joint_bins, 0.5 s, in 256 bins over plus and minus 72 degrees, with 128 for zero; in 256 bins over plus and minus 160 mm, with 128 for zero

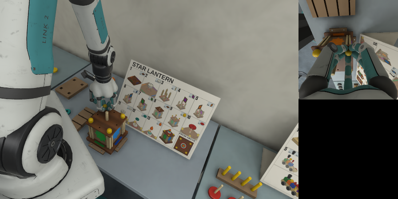R joints -41 25 133 0 22 73, 341 248 142, 0 0 -100, 85 -53 0, 16, tips 0 -15 146, 16 -6 147, 10 13 147, -10 13 147, -14 -5 146. Torso joints 784. Base. Camera 99 -263 755, 50 51 -70, 79 -59 13

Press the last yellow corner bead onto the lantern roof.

128 128 128 128 128 128 31 128 126 128 129 128 128 129 129 128 127 129 128 125 128 128 128 128 128 128
